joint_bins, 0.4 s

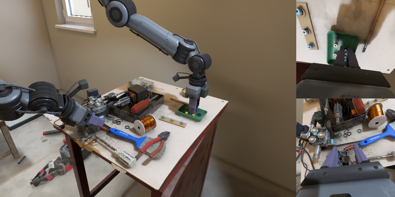R joints -13 -10 -10 80 -51 -46 146, 289 92 55, 5 71 -70, 100 -8 -1, 50. L joints 27 14 11 39 -20 -67 1, 523 418 19, 0 0 -100, 3 100 0, 13. Torso joints 628. Base. Camera 768 -255 440, -51 72 -47, 81 59 1

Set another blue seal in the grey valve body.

126 128 115 139 148 108 128 136 110 120 140 176 114 98 139 34 128 128 128 128
